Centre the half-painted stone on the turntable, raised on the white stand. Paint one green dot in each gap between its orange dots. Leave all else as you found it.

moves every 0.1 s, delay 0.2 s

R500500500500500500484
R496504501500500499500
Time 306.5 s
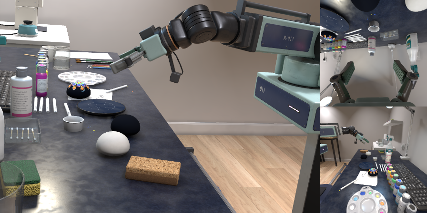C516 R477558524417554514486504401096e545530531

R491509502499500496500
R480520504497501492500
R469531505496501488500
R460541507495501485500
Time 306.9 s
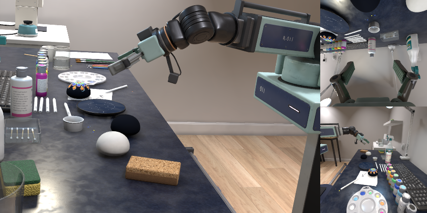C516 R475561525419557513486504401096e541531532

R456547508495501483500
R459549508495501484500
R467549506496501487500
R477543504497501491500
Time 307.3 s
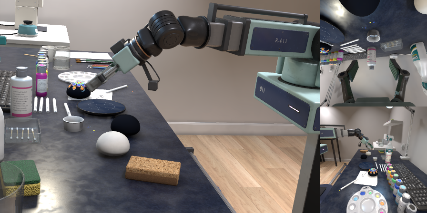C516 R461576527431571511485501401080e522536533

R487533502
R494521502
hold
hold
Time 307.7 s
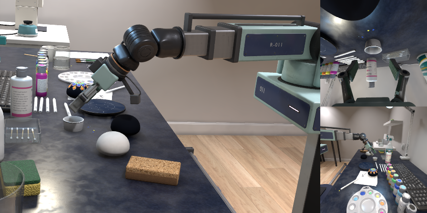C516 R454588528436577510485500401080e513544533

hold
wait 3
R498504500
R497508500
R494515500
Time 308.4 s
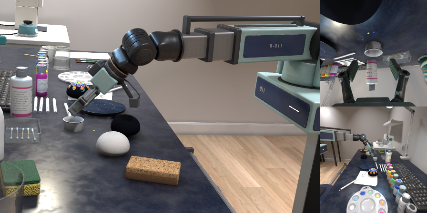C516 R454589528437577510485500401080e513545534

R492520501
R491522502
R492521502
R495515501
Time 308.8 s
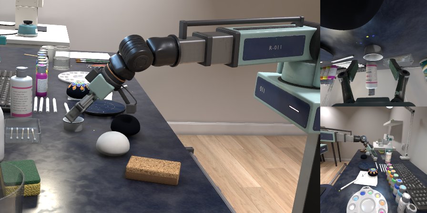C516 R452595528437577510484500401080e510550533

R497510501
hold
R499502500
hold
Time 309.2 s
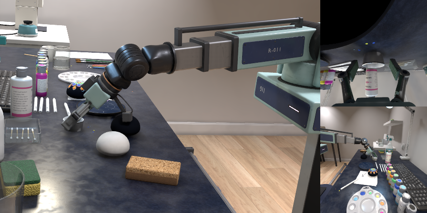C516 R450599529437577510484500401080e509553534

R500500500500500500469
hold
hold
R500500500
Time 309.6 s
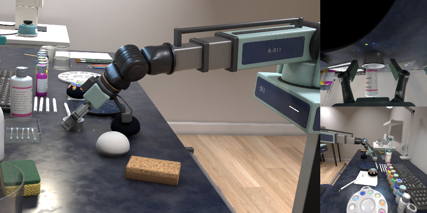C516 R450600529437577510485500401079e509553534

hold
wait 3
R501496503
R502491507
R505483516
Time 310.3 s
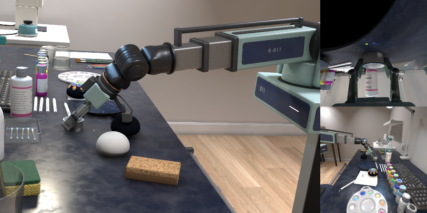C516 R450599529437577510485500401052e509553534

R508479525500502500500
R512480537500505499500
R515484548500508499500
R518489557500511500500
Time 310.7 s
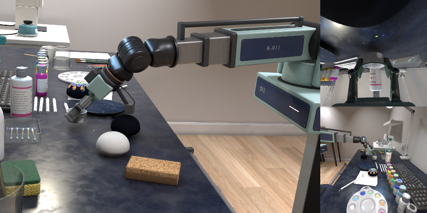C516 R453593536437577511483500402052e511548540

R520493561500512500500
R520496562500513500500
R519499560501512500500
R516504552501510500500
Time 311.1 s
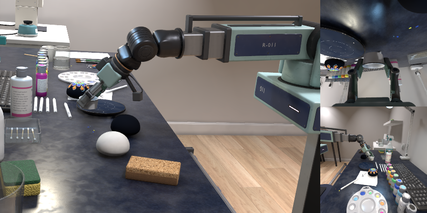C516 R458590556439577519470499405052e517545553

R513508542501507500500
R509510529
R506509518
R503506509
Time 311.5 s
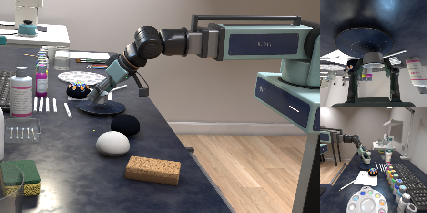C516 R463592572441577525461500408052e520546563

hold
hold
hold
hold
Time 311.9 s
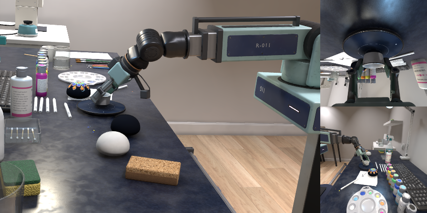C516 R463594574441577525461500408052e521548565

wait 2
R500502500
R501503500
R501505500
R501506500
R500506500
R500505500500500500522
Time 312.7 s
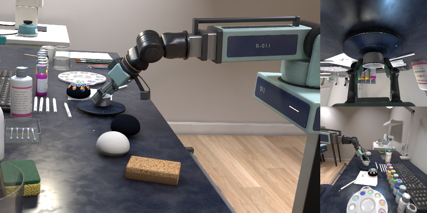C516 R464595574441577525461500408052e521549565

hold
hold
hold
hold
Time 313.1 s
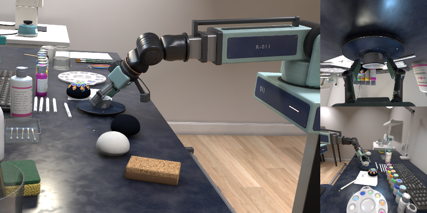C516 R464596574441577525461500408074e521550565

hold
R501494499
R502488499500500500522
R500480504
R495475511
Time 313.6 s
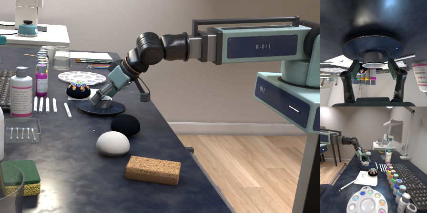C516 R464595574441577525461500408074e522548565

R485476524500499500500
R476481536
R469488546500498501500
R465493550500498501500
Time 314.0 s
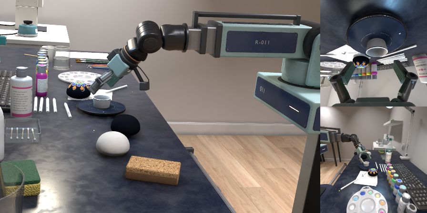C516 R460587580441577524462500408096e518542570

R467499548500498500500
R470504542
R479507531
R486508520
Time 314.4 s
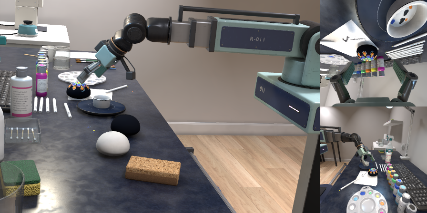C516 R448586596441577523464500407096e507541584

R493506510
hold
R500501501
hold
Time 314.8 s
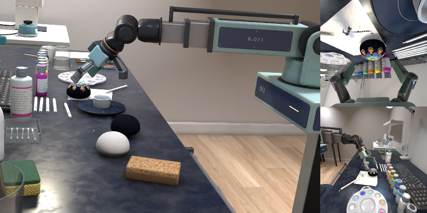C516 R444588601441577523464500407096e503543588

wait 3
R499505501
R498510501
R495519502
R494525503
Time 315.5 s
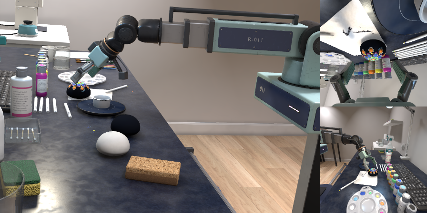C516 R445589601441577523464500407096e503544588

R493527503
R495525503
R496518502
R498512501
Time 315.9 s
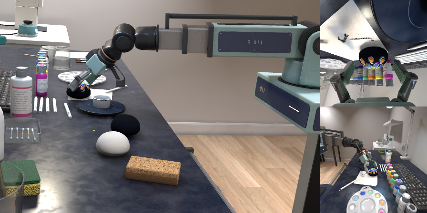C516 R442597602441577523464500407096e501551589

hold
hold
R500501500
R500501500500500500473
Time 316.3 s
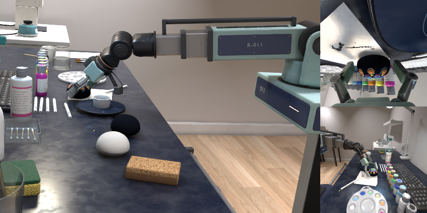C516 R442601603441577523464500407096e500554589

hold
R500500500
hold
hold
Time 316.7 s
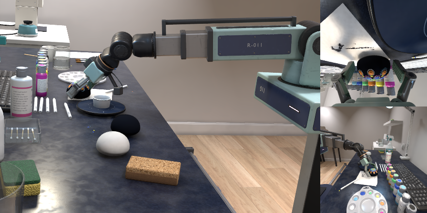C516 R442601602440577523464500407078e500554589

hold
hold
hold
R501494499
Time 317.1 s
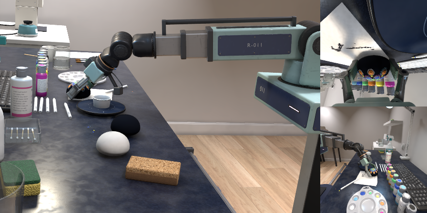C516 R442601602441577523464500407078e500554589

R502487497
R506476492
R511468485
R520466473500501501500
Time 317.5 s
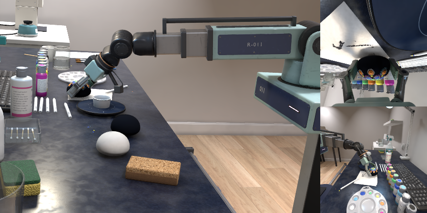C516 R442597602441577523464500407078e501551588

R528469461
R535478452500502500500
R538486449500502500500
R536498452500502500500
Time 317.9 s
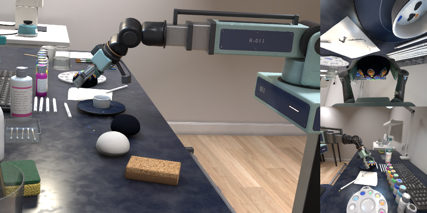C516 R451587590441577524463500407078e510543579

R531506458
R522510470
R513509482
R506506492
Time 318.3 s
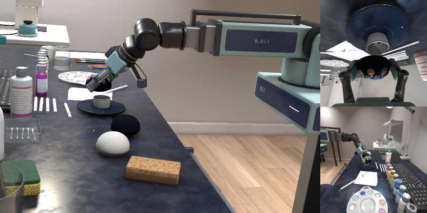C516 R462588576441577525461500408078e520543567

hold
hold
hold
hold
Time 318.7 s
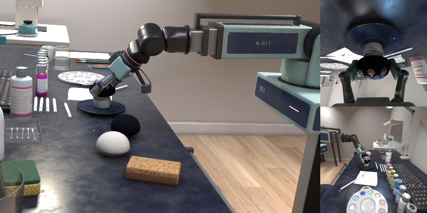C516 R464589574441577525461500408078e522544565

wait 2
R501501500
R501502500
R501504500
R500504500
R500504500
R500504500500500500519
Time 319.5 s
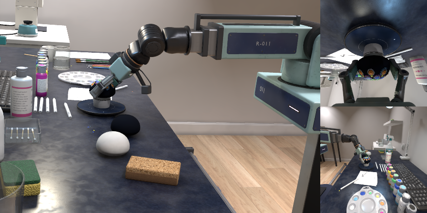C516 R464590574441577525461500408078e522545565

hold
hold
hold
hold
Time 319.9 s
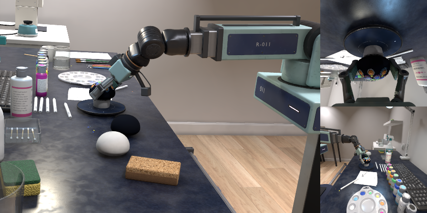C516 R464592574441577525461500408088e522546565

hold
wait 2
R501494499500501500500
R502487499
R502476498500503499500
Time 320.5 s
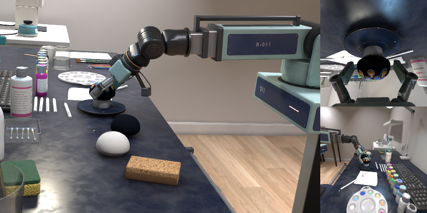C516 R464591574441577525461500408096e522546565

R500469497499506499500
R491468494498516497500
R480473490497527496460
R466484486498539496460
